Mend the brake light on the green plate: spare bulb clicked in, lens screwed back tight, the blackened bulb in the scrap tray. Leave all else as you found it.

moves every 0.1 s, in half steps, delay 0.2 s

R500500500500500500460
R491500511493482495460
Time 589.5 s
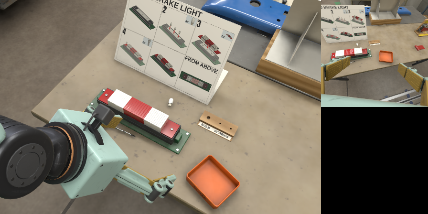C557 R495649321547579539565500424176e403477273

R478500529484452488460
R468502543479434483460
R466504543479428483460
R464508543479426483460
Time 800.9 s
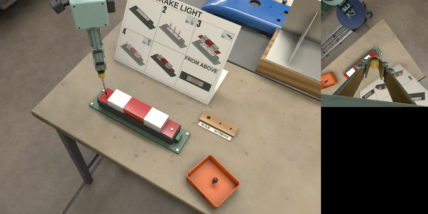C557 R460662401499600499486501599031e410497333

R500506498500584500500
R500506500500584498500
R500506498500584498500
R500506498500584500500
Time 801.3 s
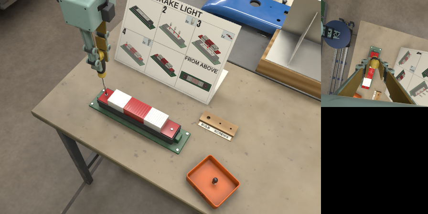C557 R461662401499600500546501589031e411496332

R500506498500584500500
R500506498500584498500
R498506498500576498500
R500506500500546500500
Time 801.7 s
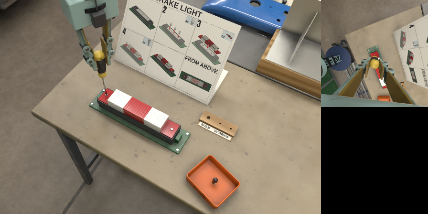C557 R461662400499600500589501545031e411496332

hold
hold
R500504500
R500496500
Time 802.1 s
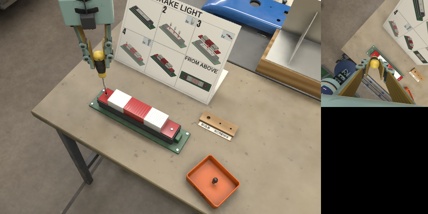C557 R460662400499600501599501511031e410496331

R500490500500496500500
R500488500500468500500
R500494500500438500500
R502500502500422500500
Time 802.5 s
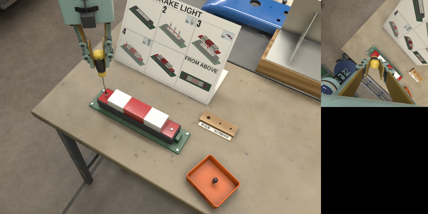C557 R460661400499600501599501515031e410496331

R502500502500418500500
R500500502500418500500
R500500502500418500500
R500500502500418500500
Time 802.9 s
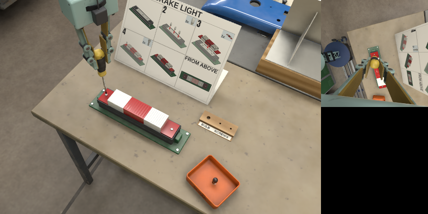C557 R461661401499600500575501567031e410496331

R500498502500416500500
R500498502502416500500
R498500502500418500500
R498500500500418500500
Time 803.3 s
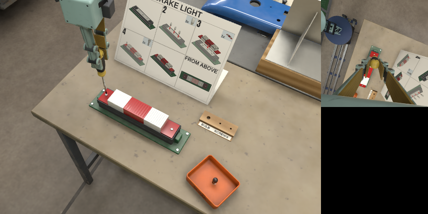C557 R461661401499600500522500598031e410496331

R498500500500416500500
R500500500500416500500
R498500502500418500500
R498500502500418500500
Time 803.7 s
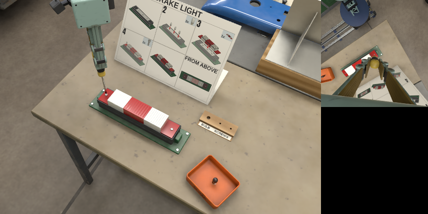C557 R460661401499600500461500592031e410496332

R498498500500416500500
R498500500500416500500
R498500498500416500500
R500500498500418500500
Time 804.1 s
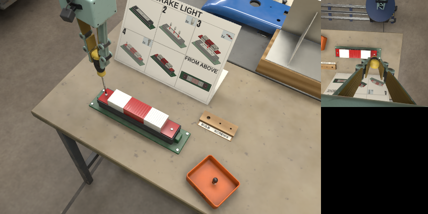C557 R460661401500600499415500552031e409496332

R500498498500418500500
R500498500500418500500
R498500498500416500500
R498500498500416500500
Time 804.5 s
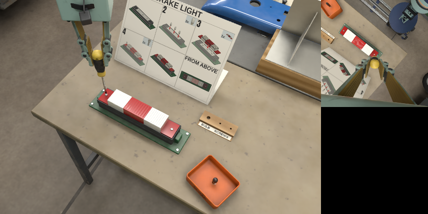C557 R460661401500600499400500493031e409496332

R500500498500418500500
R500500498500420500500
R500500498500420500500
R500498498500420500500
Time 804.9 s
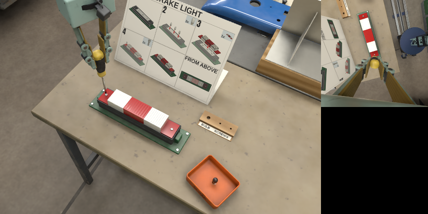C557 R459661401501600500423500436031e409495331

R500498498500420500500
R500500498500420500500
R502500498500420500500
R502500500500422500500
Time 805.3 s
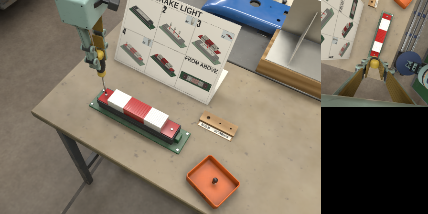C557 R459661400501600500472500404031e408495331

R500500500500446500500
R500500500500478500500
hold
hold
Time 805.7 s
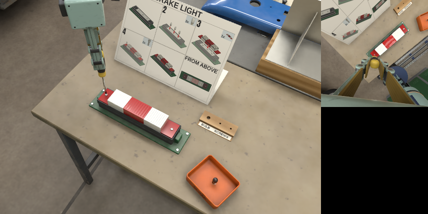C557 R460661400501600500518500402031e409495331

R500502500500500500500
R500504502
R500508502
R500510500500504500500
R500508500500532500500
